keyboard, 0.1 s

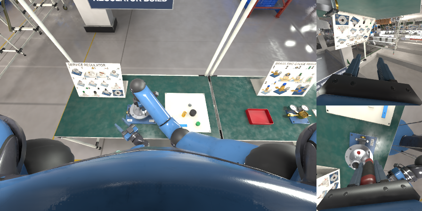R -98 704 346, 0 100 0, 34 0 -94, 30. L -251 767 258, -75 -3 66, -64 -22 -74, 49. Base. Camera 942, 0 89 45, 100 0 0

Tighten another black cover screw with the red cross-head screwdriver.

R> d1 r1 q12 x29
